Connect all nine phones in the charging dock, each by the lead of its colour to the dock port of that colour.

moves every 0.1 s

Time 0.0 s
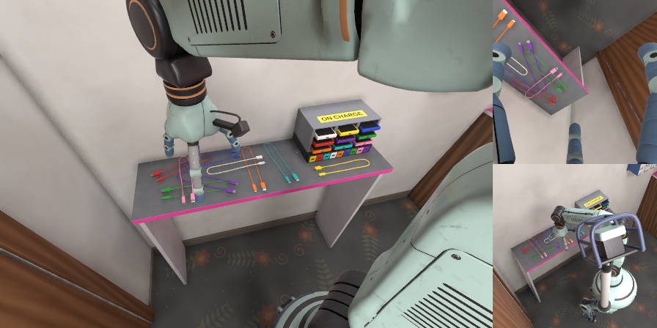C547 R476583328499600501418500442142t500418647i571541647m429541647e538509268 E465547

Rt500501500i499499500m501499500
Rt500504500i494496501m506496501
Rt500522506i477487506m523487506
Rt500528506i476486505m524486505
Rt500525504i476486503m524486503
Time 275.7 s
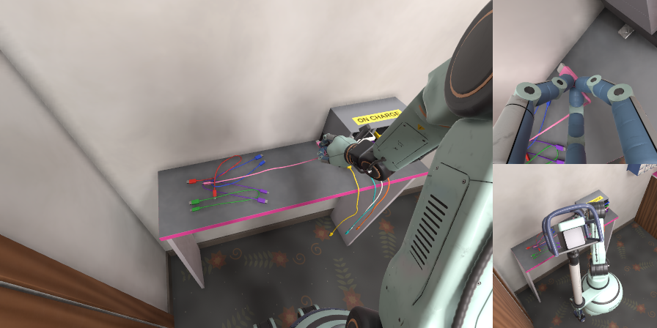C550 R564635382480561576532578446002t500490648i506506646m495506646e559522294 E485550

R518503489500502500500
R517504492500505500500
R516504494500506500500
R516503494499506500500
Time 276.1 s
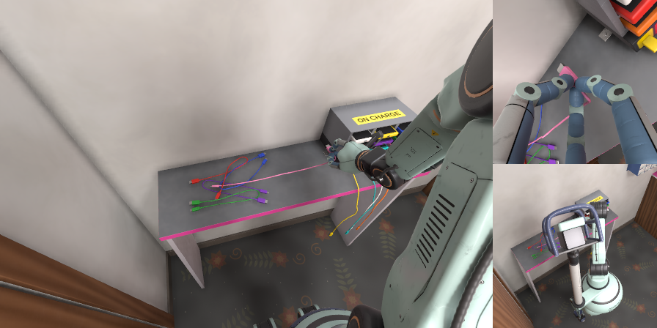C550 R572636378484561577529578444002t500490648i506506646m495506646e561522294 E485550

R517503494499507500500
R516503494500506499500
R510502497500504499500
hold
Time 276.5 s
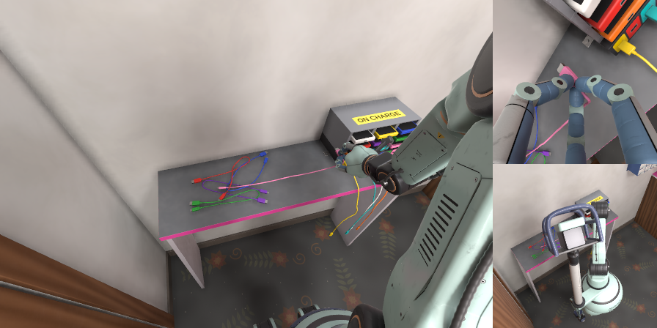C550 R578637375490562578524577442002t500490648i506506646m495506646e563522294 E485550

R500500500500500500500
hold
hold
hold
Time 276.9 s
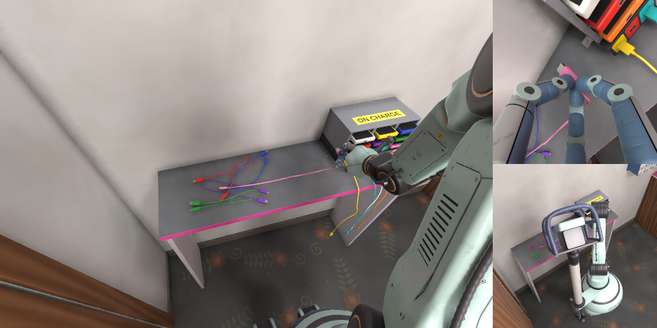C550 R579638375490562578524577442002t500490648i506506646m495506646e563522294 E485550

hold
R499498501499499508500
R499496502497499516500
R500495502496498518500
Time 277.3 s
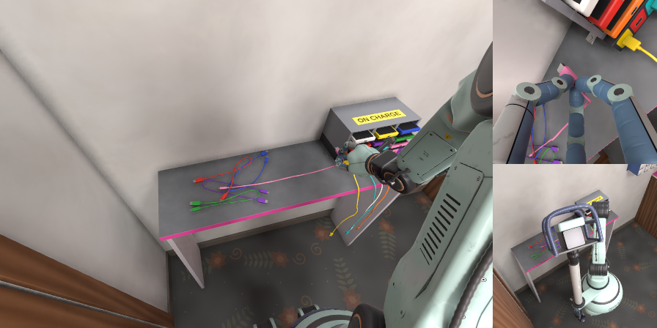C550 R578637376483562577516579440002t500490648i506506646m495506646e565522294 E485550

R500495501496498518500
R500496500496498518500
R499496501496498519500
R499496501496498519500
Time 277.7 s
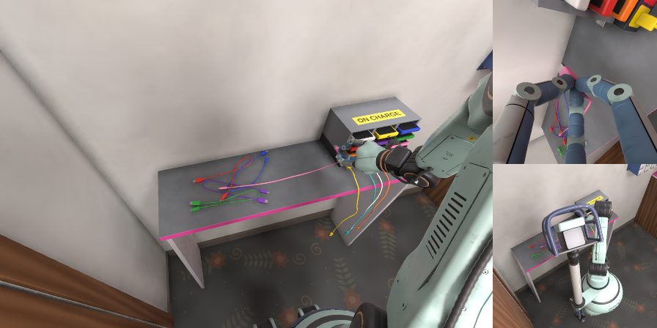C550 R577635376463559572497576435002t500490648i506506646m495506646e571525295 E485550

R500496501496498518500
R500496501496498518500
R499496502496499519500
R499496502496499519500
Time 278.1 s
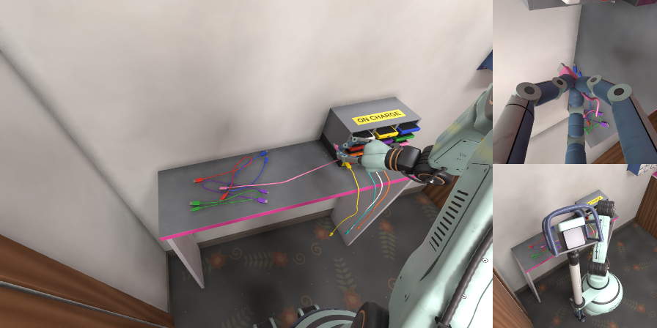C550 R576633376446551567478568430002t500490648i506506646m495506646e577529299 E485550

R499496501497498518500
R499496501497498518500
R499496501496498519500
R499497502496498519500
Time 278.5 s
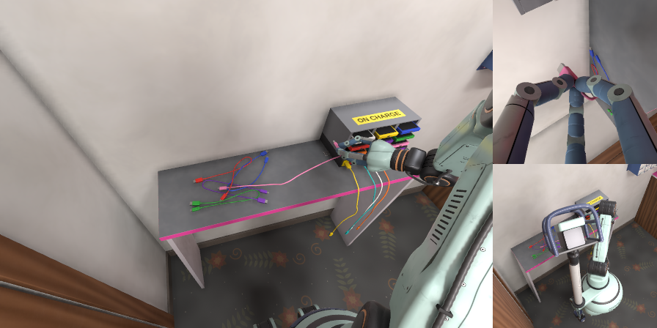C550 R575630376431538562463555425002t500490648i506506646m495506646e584536303 E485550

R499497502497498518500
R499497501497498518500
R499497501496499518500
R499497501496499519500
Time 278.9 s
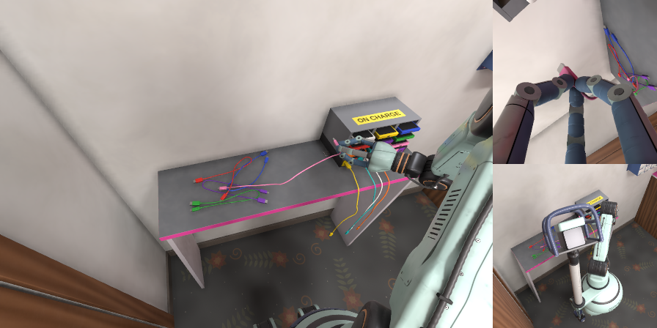C550 R575629377422521558452539421002t500490648i506506646m495506646e589543308 E485550

R499496501497498517500
R499498501498499510500
R499499500499500504500
R499500499500500501500
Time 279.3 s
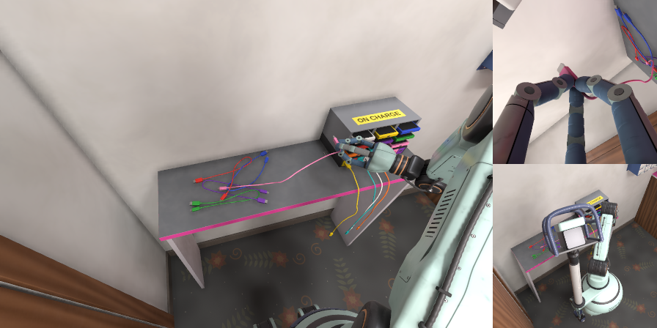C550 R574627377418510556448528419002t500490648i506506646m495506646e592548310 E485550

hold
hold
hold
R505492500501500496500
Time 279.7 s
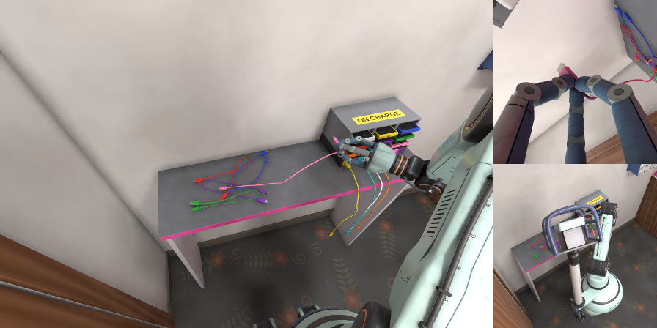C550 R574627377418510556448528419002t500490648i506506646m495506646e592548310 E485550

R510484500502501493500
R512480499502501491500
R512480499502501491500
R512480499502501491500
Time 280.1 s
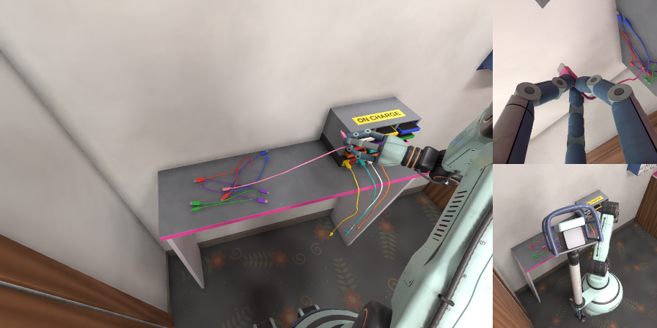C550 R579620377420518558451537421002t500490648i506506646m495506646e590540305 E485550

R511482499501501492500
R507489500501500495500
R503496500
hold
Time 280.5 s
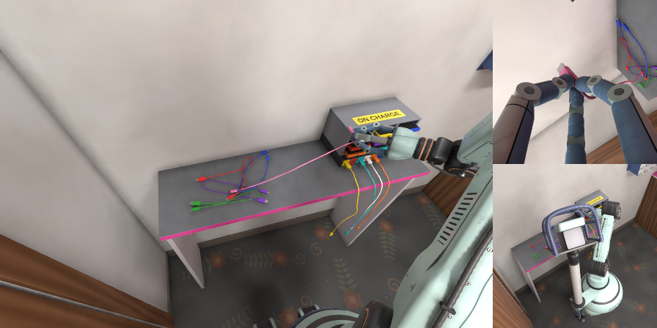C550 R582615376422523559454542422002t500490648i506506646m495506646e588536301 E485550

hold
hold
hold
hold
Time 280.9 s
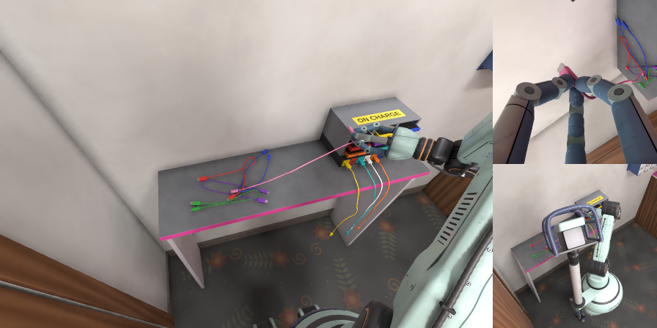C550 R582615376422523559453542422002t500490648i506506646m495506646e588536301 E485550

hold
R490501498498500497500
R481502497494499493500
R480505499489497486500
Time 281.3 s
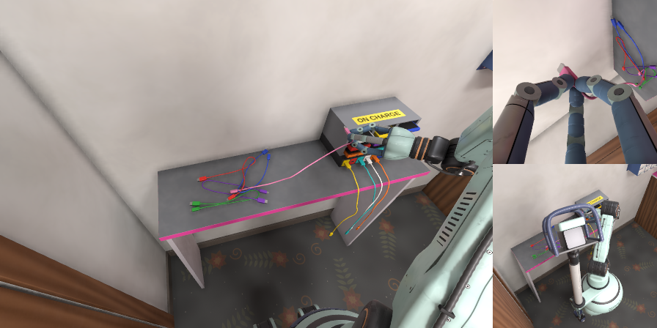C550 R578616376423529557456541420002t500490648i506506646m495506646e584533300 E485550

R483508501485496480500
R486509503484495477500
R487509504484495476500
R488510504484495476500
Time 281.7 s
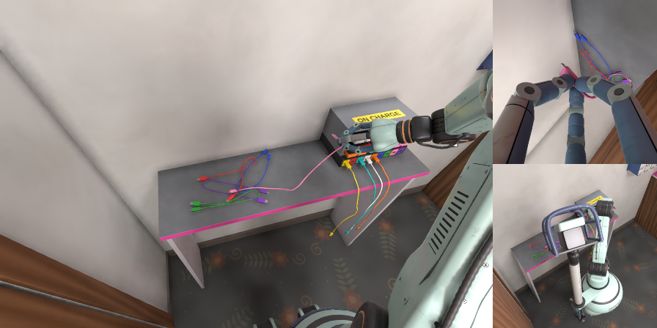C550 R572621376435564542473533409002t500490648i506506646m495506646e572526297 E485550

R487511505485494476500
R487513506486493475500
R485516507487492475500
R482524509488490477500
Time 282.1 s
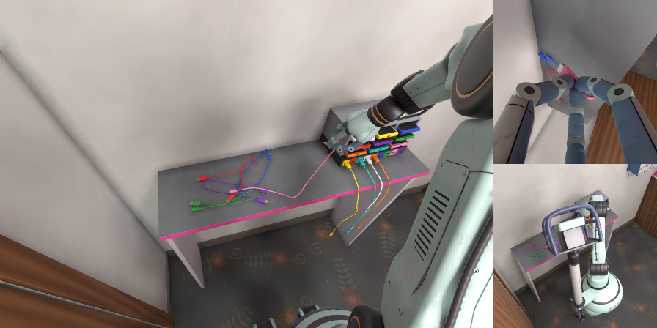C550 R567627378461590520492519402002t500490648i506506646m495506646e562525298 E485550

R480532512490486479500
R481539516494484483500
R483543518496484486500
R486541520496486486500
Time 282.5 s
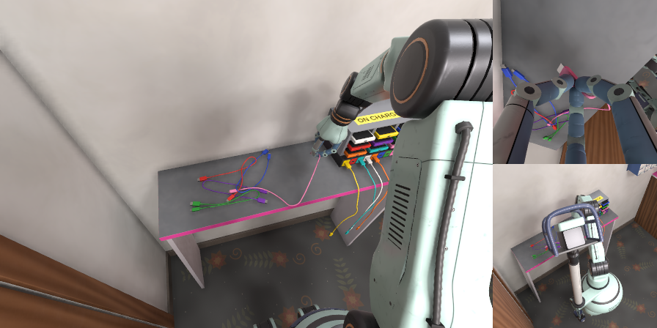C550 R559644384484599504518507402002t500490648i506506646m495506646e556534311 E485550

R489538521497488484500
R492529519498493489500
R494520515
R498510508501500499500
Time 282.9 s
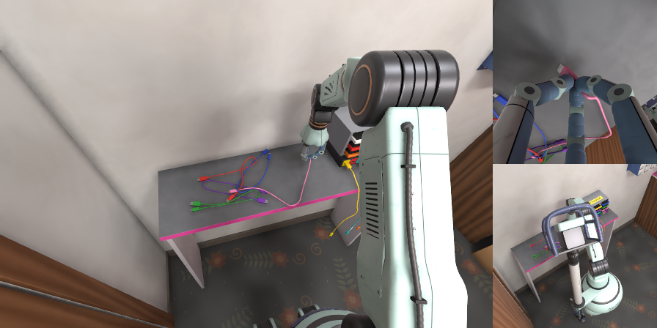C550 R556657393499600499529499404002t500490648i506506646m495506646e551546322 E485550

hold
hold
R500500500
hold
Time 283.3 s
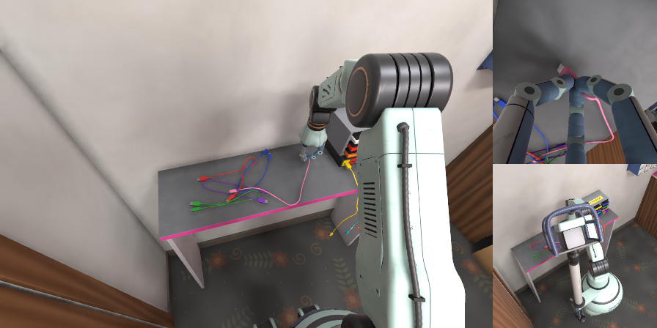C550 R555657393500600500529500404002t500490648i506506646m495506646e550546322 E485550

R500501501
R499503502
R499504502
R499505503
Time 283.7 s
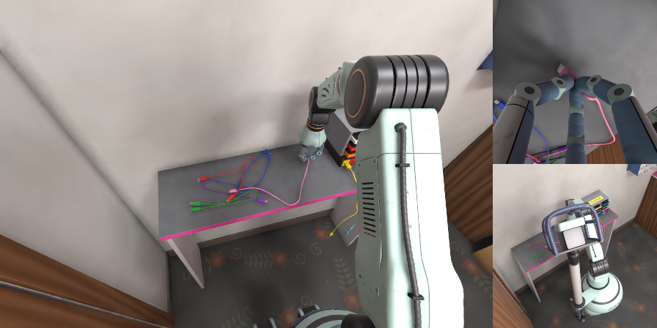C550 R555659394500600500529500404002t500490648i506506646m495506646e550547323 E485550

R499504503
R499505503
R499505503
R499505503
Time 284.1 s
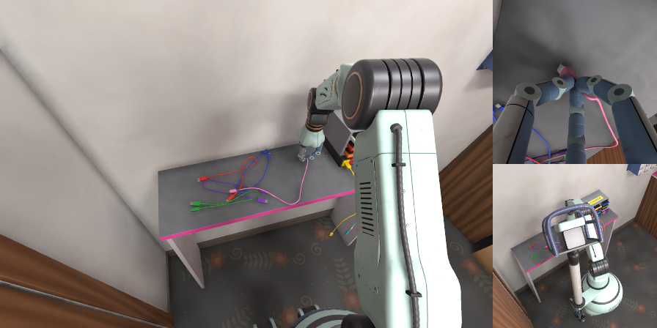C550 R555660396500600500529501404002t500490647i506506646m495506646e550549324 E485550

R501500499
R501499498
Rt500500499
Rt500500498
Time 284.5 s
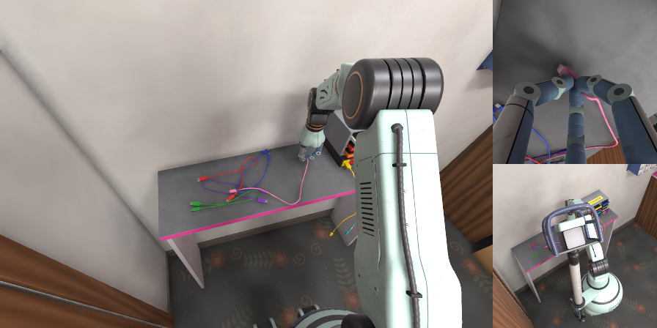C550 R555660395500600500529500404002t500489647i506505646m495505646e550549324 E485550

Rt500501497
Rt500504496
R500501499502500501500t500507497i495496497
R501502496509500503500t500510497i495495497m511489491
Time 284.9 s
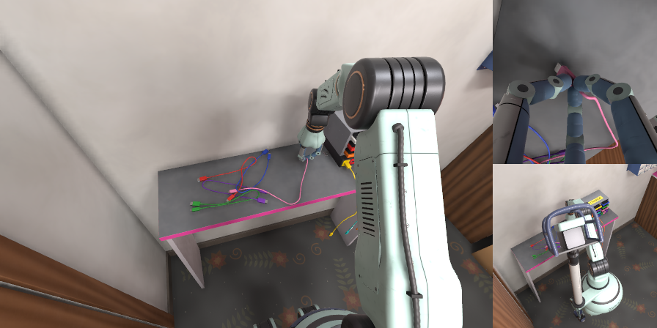C550 R555661395498600503529504404002t500487646i506503646m495503645e551548323 E485550

R502503494515500505500
R501504493517500505500t500504501
R501504493517500505500t500506500
R502504494515500505500t500507499
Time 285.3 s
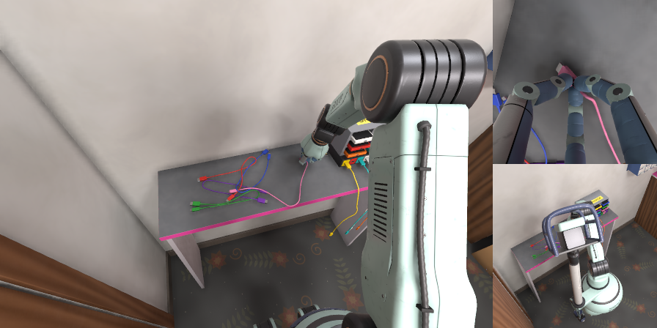C550 R555662393491595528528530409002t500488648i506504646m495504646e552540317 E485550

R502505495514500504500t500509497
R502504497510501502500t500510496
R502502499t500511494m510487490
hold
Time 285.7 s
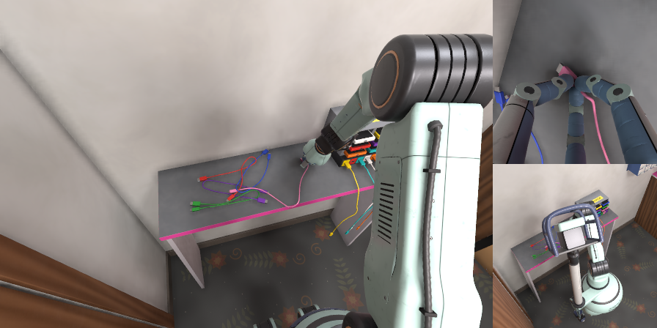C550 R556663392489591539526541413001t500490648i506505647m495505646e554538315 E485550

hold
Rt500498500i498497498m507491493
Rt500491498i507504500m493504500
Rt500491498
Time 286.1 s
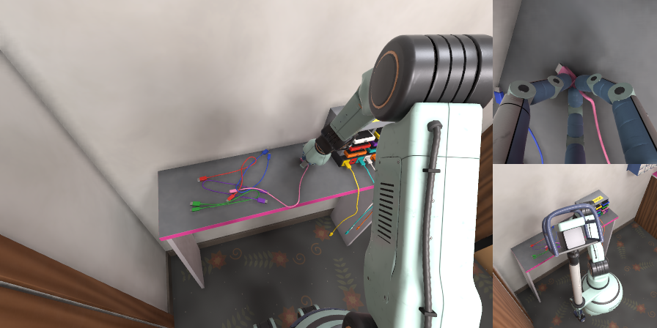C550 R556663392488591539526541412008t500484646i509506646m492505645e554538315 E485550

R500500500t500491498i506505500m494506500
Rt500486500i506504500m494506499
Rt500486501i502501500m494506499
Rt500491502i500500501m493506501
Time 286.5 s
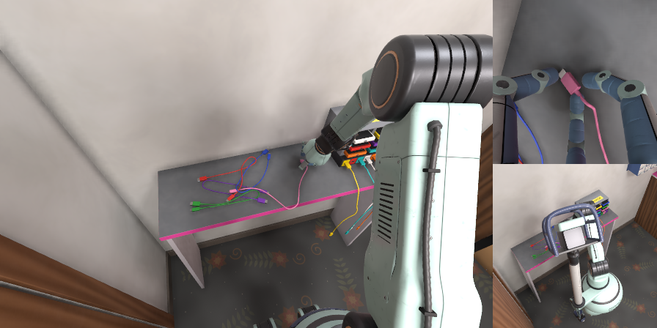C550 R556663392488591539526541412029t500469646i515510646m485512644e554538315 E485550

Ri498499501m494504503
Rm498499503
Ri499499500m502496502
Ri501499500m504495500
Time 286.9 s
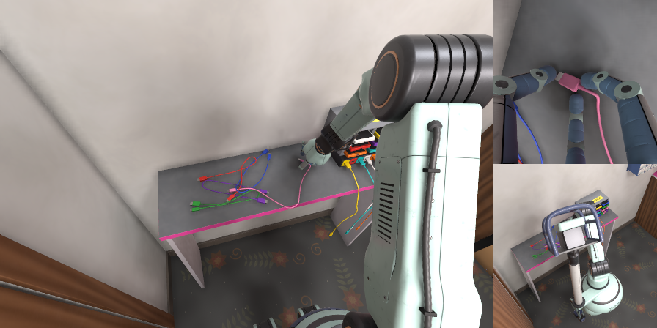C550 R556663392488591539526541412031t500467647i513509647m483512648e554538315 E485550

hold
Rm502498499
R500499500
R500489498
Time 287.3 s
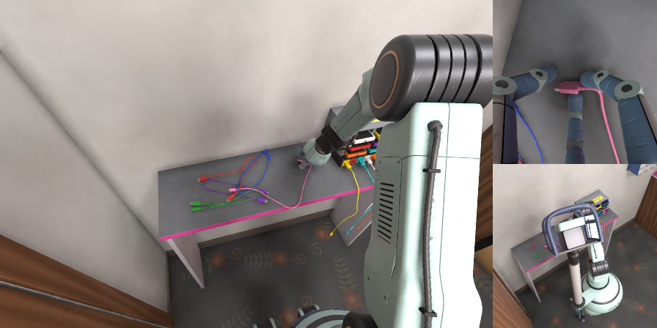C550 R556663392488591539526541412029t500467647i514508647m485510647e554538315 E485550

R501478496t500501500m500499500
R501482497
hold
hold
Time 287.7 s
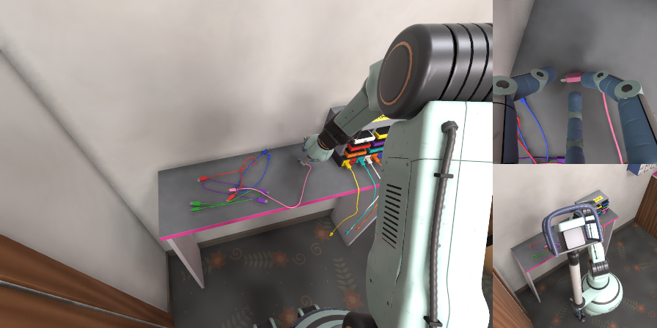C550 R556657391488591539526541412028t500468647i514508647m485509647e554534311 E485550

hold
hold
hold
R501490495
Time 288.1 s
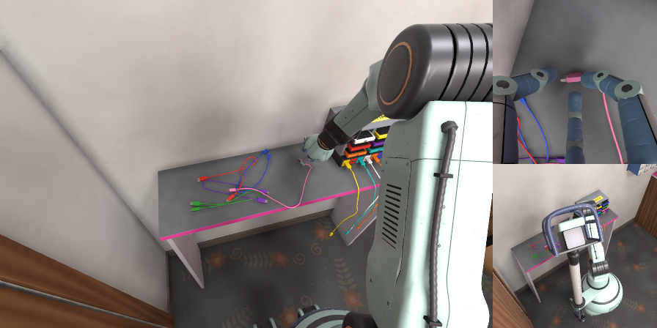C550 R556656391488591539526541412028t500468647i514508647m485509647e554534311 E485550

R499480490500499500500
R486478487500494500500
R470482487499487499500
R455491490497480498500
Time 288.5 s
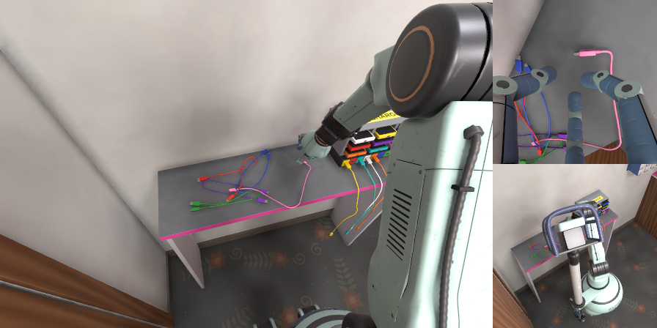C550 R547648386485592536538540417028t500468647i514508647m485509647e551528304 E485550

R445500493495475497500
R441504495495473496500
R440504495496471495500
R442504495496470494500
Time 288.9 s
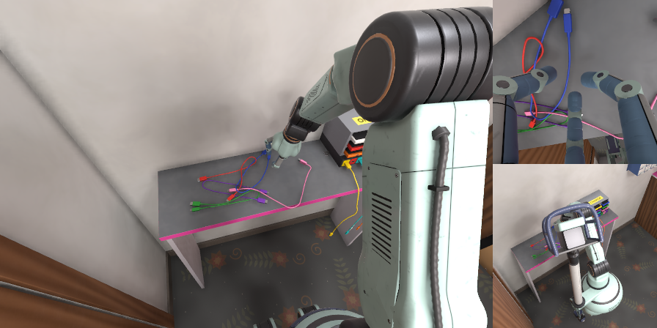C550 R521649382480595522573530438028t500468647i514508647m485509647e542530306 E485550

R443505495497471494500
R443504495498471493500
R443504495498471492500
R442504494499471491500
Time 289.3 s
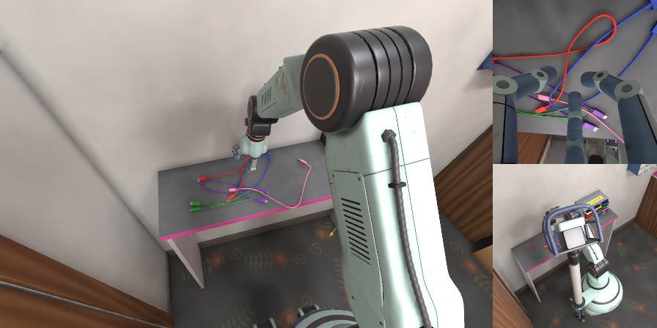C550 R496651380485598510595517475028t500468647i514508647m485509647e530535309 E485550

R441505494500472491500
R440505494501474492500
R441505494503476493500
R447507494503480494500
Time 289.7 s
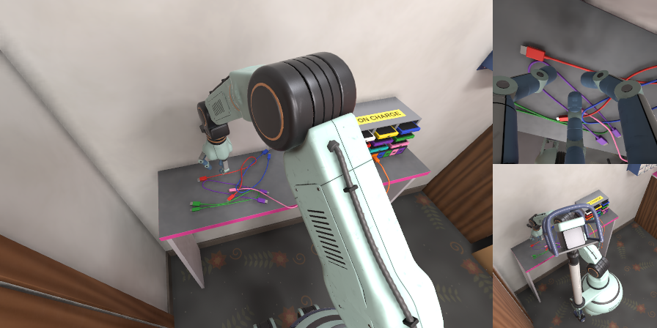C550 R470654377494599509599504513028t500468647i514508647m485509647e515543310 E485550

R458510495502485495500
R474515497501491497500
R488518499501496499500
R496513500
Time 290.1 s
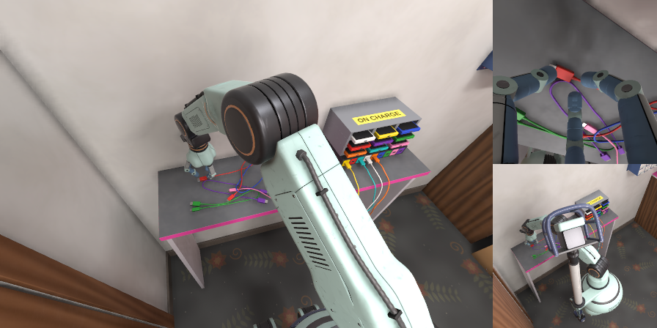C550 R460660375498599510597499525028t500468647i514508647m485509647e506550311 E485550

hold
R501500499500500500500
hold
R500500500i499499500m502499500
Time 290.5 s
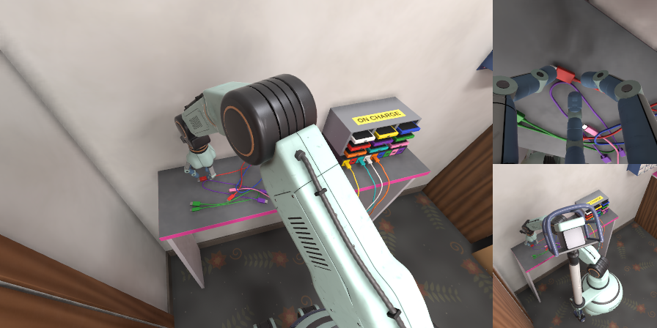C550 R460660375498599510597499525028t500468647i514508647m485509647e506550312 E485550

hold
hold
hold
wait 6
R500505499500498500500
